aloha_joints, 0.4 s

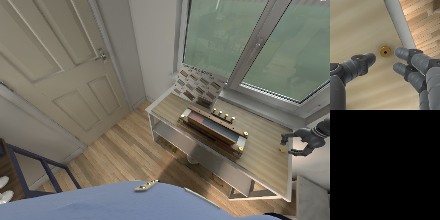R joints 111 81 -131 100 -70 0 -107, 581 -699 815, 0 0 -100, -81 -59 0, 31, tips 0 -28 177, 15 26 178, -15 26 178. Torso joints 703. Base. Camera 130 7 1514, 63 15 -76, 23 -97 -1
[1.944, 1.406, -2.294, 1.750, -1.215, -0.008, -1.876, 0.20, 0.000, -0.028, 0.177, 0.015, 0.026, 0.178, -0.015, 0.026, 0.178, 0.703, 0.000, 0.000, 0.000]

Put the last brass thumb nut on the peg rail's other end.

[1.866, 1.409, -2.231, 1.748, -1.198, -0.031, -1.874, 0.20, 0.000, -0.027, 0.177, 0.015, 0.026, 0.177, -0.015, 0.026, 0.178, 0.704, 0.000, 0.000, 0.000]
